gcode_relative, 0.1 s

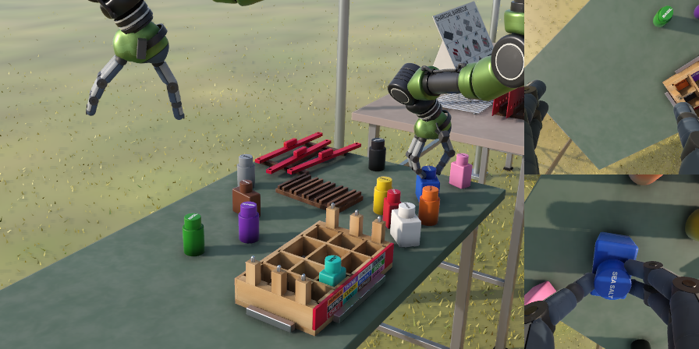R 200 -461 861, -1 0 -100, 92 40 -1, 27, tips 0 -23 145, 12 21 146, -12 21 146. L 736 88 1164, 17 -2 -99, -92 -36 -15, 126, tips 0 75 145, 12 -74 147, -12 -74 147. Base. Camera 310 1200 1529, 17 -91 -39, -98 -18 -1

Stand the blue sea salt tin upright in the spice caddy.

T1 G91 G1 X0.2 Y0.3 Z8.9 A0.0 B0.0 C0.5 S11.9
